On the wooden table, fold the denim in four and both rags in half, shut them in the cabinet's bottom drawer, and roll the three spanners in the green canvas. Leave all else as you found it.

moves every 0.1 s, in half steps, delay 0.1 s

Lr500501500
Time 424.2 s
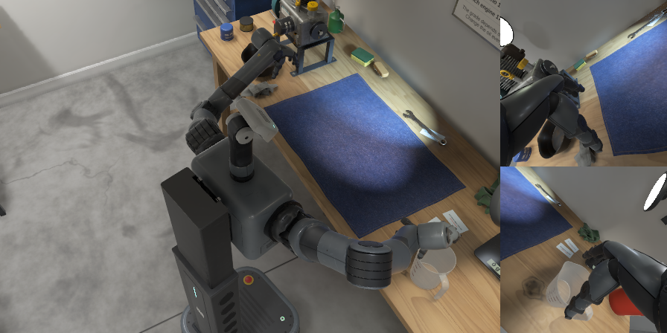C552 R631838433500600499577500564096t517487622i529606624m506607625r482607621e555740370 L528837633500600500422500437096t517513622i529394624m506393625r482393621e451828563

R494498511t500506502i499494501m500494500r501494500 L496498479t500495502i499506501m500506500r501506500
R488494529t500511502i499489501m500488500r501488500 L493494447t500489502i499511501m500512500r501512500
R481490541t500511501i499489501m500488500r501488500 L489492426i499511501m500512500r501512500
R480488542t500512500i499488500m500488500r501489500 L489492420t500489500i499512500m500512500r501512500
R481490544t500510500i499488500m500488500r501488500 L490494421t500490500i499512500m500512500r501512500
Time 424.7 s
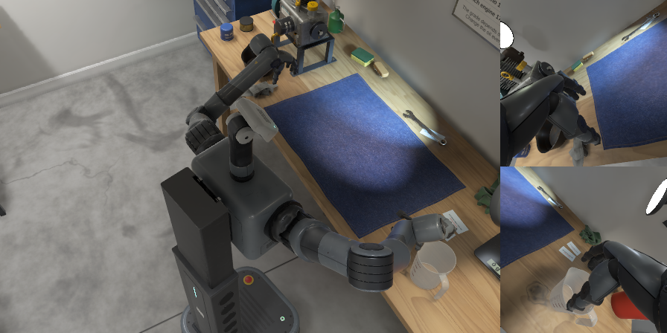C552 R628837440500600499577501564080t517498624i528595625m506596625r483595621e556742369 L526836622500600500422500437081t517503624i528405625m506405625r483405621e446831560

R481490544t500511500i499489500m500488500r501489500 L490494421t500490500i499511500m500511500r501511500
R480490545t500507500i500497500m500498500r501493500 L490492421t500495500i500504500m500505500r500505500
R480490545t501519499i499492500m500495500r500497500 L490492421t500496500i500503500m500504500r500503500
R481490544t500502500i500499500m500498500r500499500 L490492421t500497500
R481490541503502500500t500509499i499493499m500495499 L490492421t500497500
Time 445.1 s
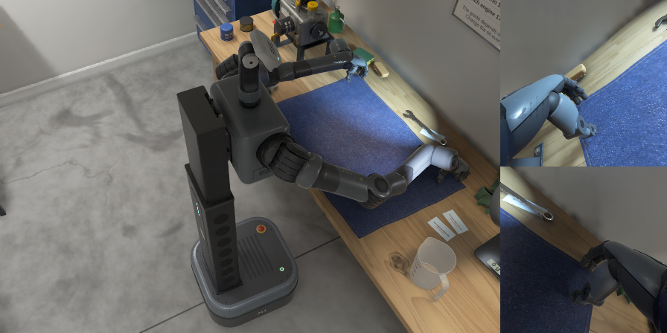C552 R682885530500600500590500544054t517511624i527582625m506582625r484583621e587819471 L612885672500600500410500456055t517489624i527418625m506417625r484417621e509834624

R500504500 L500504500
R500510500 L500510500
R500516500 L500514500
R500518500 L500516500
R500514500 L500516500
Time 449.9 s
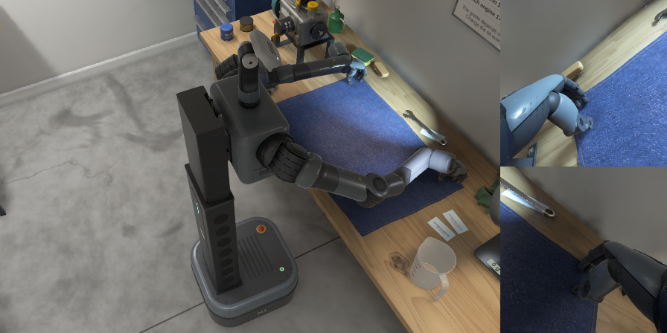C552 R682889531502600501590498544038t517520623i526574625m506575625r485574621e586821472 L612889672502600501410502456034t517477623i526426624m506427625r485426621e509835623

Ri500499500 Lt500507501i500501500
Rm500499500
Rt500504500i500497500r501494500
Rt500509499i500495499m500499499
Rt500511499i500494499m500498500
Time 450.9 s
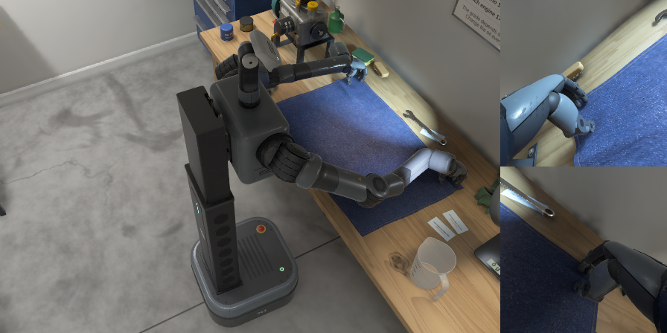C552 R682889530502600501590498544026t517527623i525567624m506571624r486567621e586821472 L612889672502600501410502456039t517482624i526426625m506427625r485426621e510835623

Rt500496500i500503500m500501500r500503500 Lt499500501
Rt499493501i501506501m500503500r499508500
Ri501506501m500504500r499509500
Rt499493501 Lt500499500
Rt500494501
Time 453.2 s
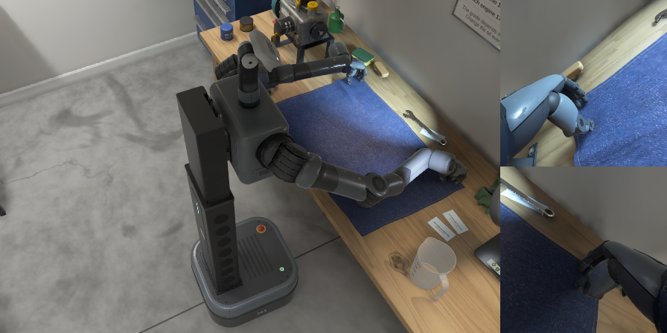C552 R683890531503600501590497544016t517533622i525566624m506567624r486564621e586821473 L612889672502600501410502456037t517480623i526426625m506427625r485426621e510835623

Rt502521492i499487496m500494498r500498500
Rt502518492i499488496m500494498
Rt503519491i499487495m500493498r500498500
Rt503519490i499485494m500494498
R501510498t503520490i499484494m500493498r500498500
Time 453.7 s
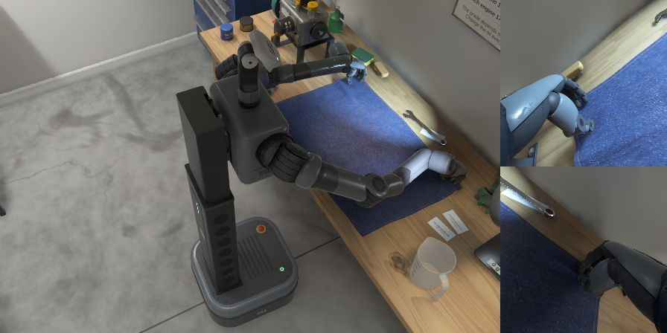C552 R682890531503600501590497544000t518546619i525561623m506562623r486561621e586821473 L612889672502600501410502456037t517480623i526426625m506427625r485426621e510835623

R501510498
Rt503521490i499483494m500493498r500498500
Rt503521489i499482493m500492497
R501510498r500498500
R501510498t503522488i498481493 Lt500500501
Rm500492497
hold
R501510498i498481492m500491497r500499500
Rt503523488 Lt500501499
Rr500499500
Ri498480492r500499500
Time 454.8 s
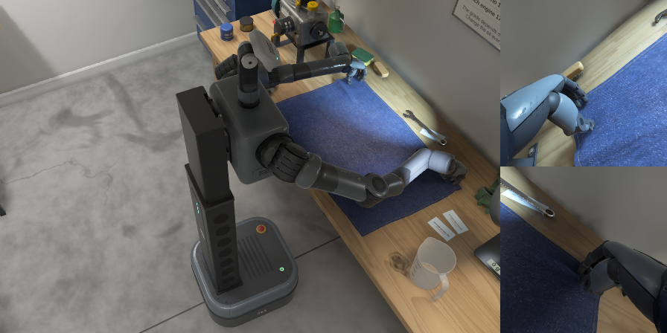C552 R682890531503600502590497544000t517546619i525560624m506560624r487557621e586821473 L612889672502600501410502456036t517479624i526426625m506427625r485426621e510835623

Rt504523487m500491496
Rr500499500
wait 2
L500492500r500501500
Rr500499500 L499482502t500504500i500497500m500496500r500497500
Rm500491496 L499480502t500509500i501491500m500491500r499491500
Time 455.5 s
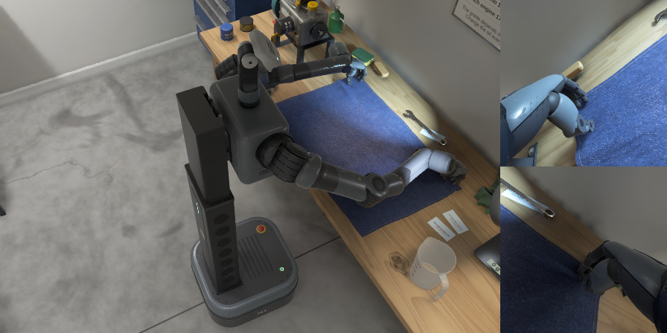C552 R683890531503600501590497544000t515547619i525559624m506560623r487556621e586821473 L612888672502600501410502456037t517480623i526426625m506427625r485427621e509835623

L498486499t500514500i501486500m500486500r499486500
Rt506522488 L497494498499500502500t500515500i501486500m500486500r499485500
L495500496t500510500
L495504496
L494506498
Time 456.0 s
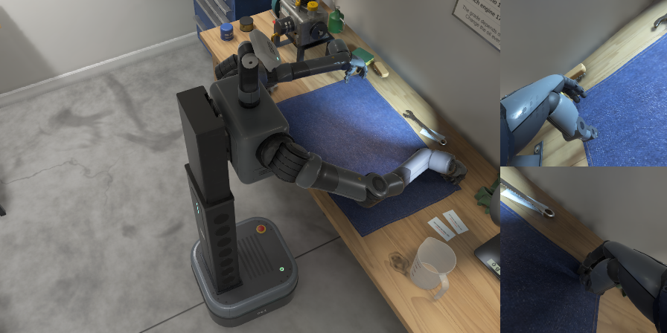C552 R683890531503600501590497544000t515548619i525559624m506560623r487555621e586821473 L611885671501600500410501456070t517496623i527410625m506410625r484409621e507836624

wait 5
L501500498
hold
L500500500
hold
hold
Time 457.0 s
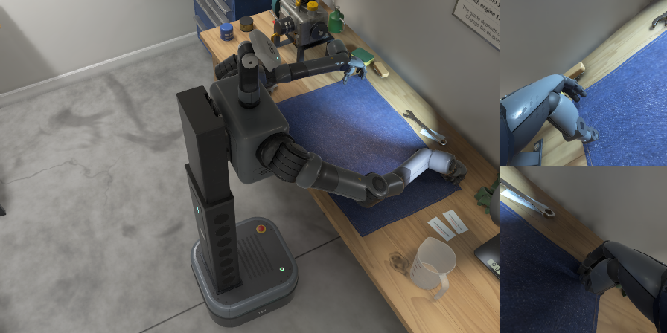C552 R683890531503600501590497544000t515548619i525559624m506560623r487555621e586821473 L610886671501600500410501456071t517497623i528410625m506409625r483409621e506836624

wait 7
L510506500
L519508502
Rt506522488 L523510503501500498500
L522510502
hold
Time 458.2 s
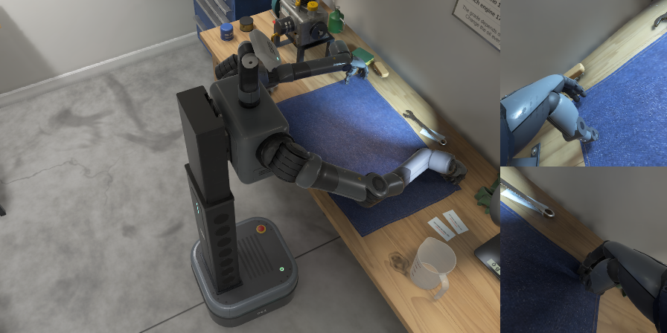C552 R683890531503600501590497544000t515548619i525559624m506560623r487555621e586821473 L613887672502600501410502456071t517497623i528410625m506409625r483409621e511834622

Ri498481492 L504502501
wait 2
Rt506522488
hold
L501504498
L503508500
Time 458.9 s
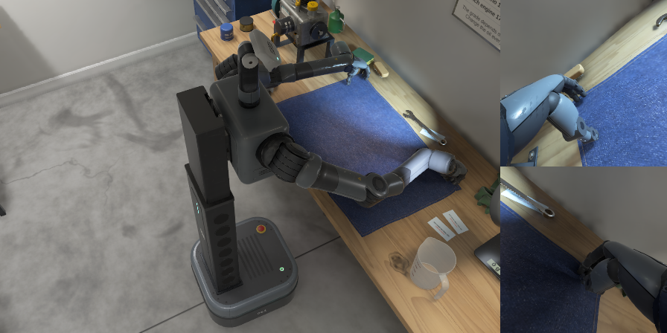C552 R683890531503600501590497544000t515548619i525558624m506560623r487555621e586821473 L614888672502600501410502456071t517497623i528410625m506409625r483409621e511834622

L502512501
L503510500
L501510498
L500512500
hold
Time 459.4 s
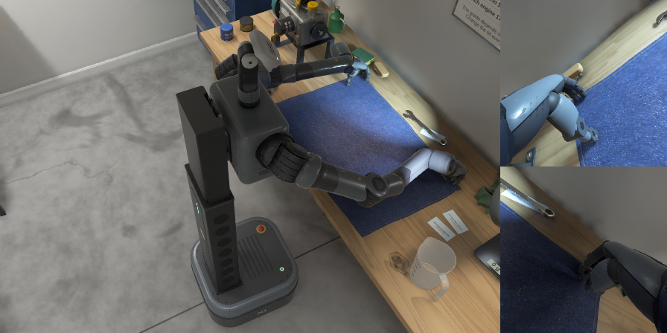C552 R683890531503600502590497544000t515548619i525558624m506560623r487555621e586821473 L614889672502600501410502456072t516498623i528410625m506409625r483409621e512834622

L500514500
Lt501499501m500499500
Lt501496501i500502500m500502500r500502500
Lt501492501i500504500r501507500
Lt501485500i499507500m500504500
Lt501478499i499510500m500505499
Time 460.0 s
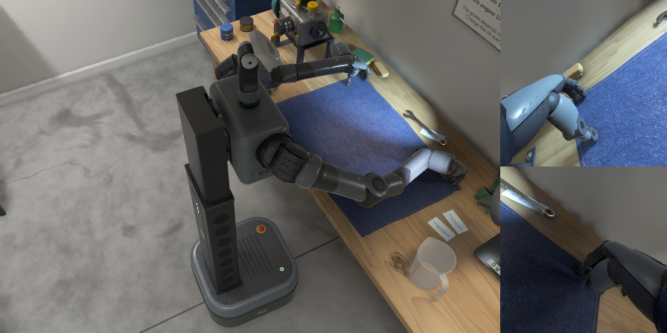C552 R682890531503600502590497544000t515548619i525558624m506560623r487555621e586821473 L614889672501600501410502456068t516496624i527413625m506411625r484414621e512834622

Lt502472498i499512500m500507500r500502500
Ri498481492 Lt502470495i499514499m500509499r500504500
L502514501t500505500i500498500m500502500r500502500
Lt500513501i500495500m500502500r500503500
Lt499519503i501490501m500498501r500500499
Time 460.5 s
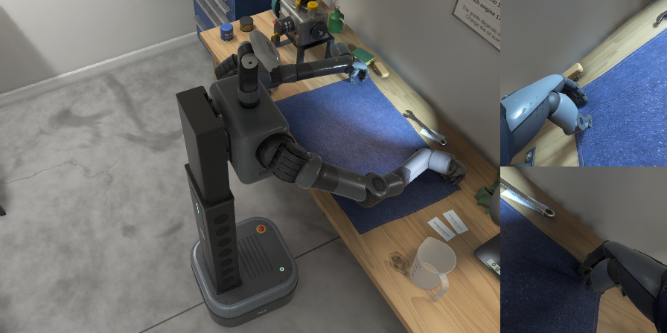C552 R683890531503600501590497544000t515548619i525558624m506560623r487555621e586821473 L615889672502600501410502456035t517473622i526425624m506419624r484418621e512834622

Rt506523487m500490496 Lt500516501
Lt500514500i500498500r500499500
Rr500499500 Lt500512500i500501500
Lt500503501i500502500m500503500r500503500
Lt500497501i500501500m500501500r501506500
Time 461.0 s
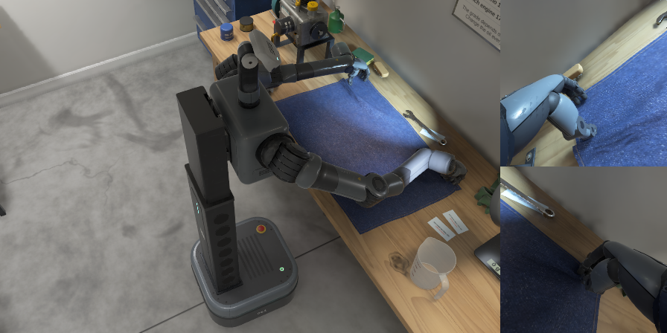C552 R683890531503600502590497544000t515548619i525558624m506560624r487555621e586821473 L615889672502600501410502456056t517490623i527418625m506418625r484418621e513834622

L497516500t500485499i500505499m500503499
Lt500499500i500501500m500501500r500501500
L499516502t500489499i500506500m500504500r500503500
Ri498480491 Lt500501500i500500501m500501500r500498500
L499514502t500498500i500502500m500502500r500501500
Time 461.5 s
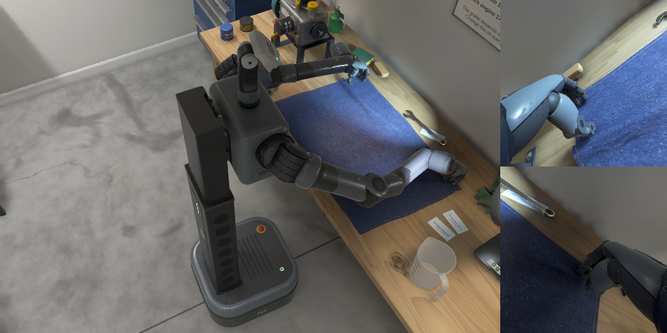C552 R682890531503600502590497544000t515548619i525558624m506560624r487554621e586821473 L614889672501600501410502456046t517485623i526422625m506422625r485423621e512834622

Lt500497500i500501500r500504500
Lt500491499i500506499m500503500
Lt501484498i499509499m500505499r500505500
Lt501479496i499511498m500506499
Lt500500501i500500501m500502500r500499500
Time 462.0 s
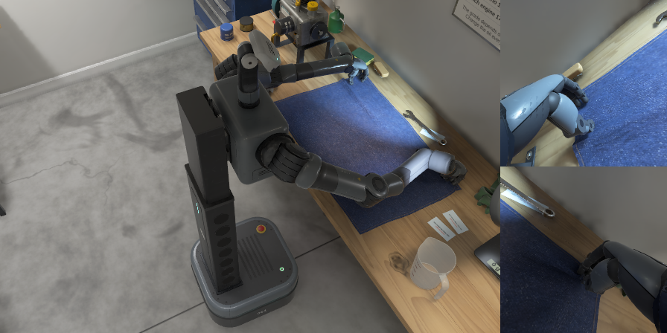C552 R682890531503600502590497544000t515548619i524558624m506560624r487554621e586821473 L614889672502600501410502456032t517476622i526429624m506426624r485428621e512834622

Lt500497500i500503500m500502500r500504500
L498512499t501489497i499509498m500506499r501506500
L498514499t502477493i499516496m500509498
L500514500t503475491i499516495m500510498r500505500
Lt502485495i499511497m500507499r500504500
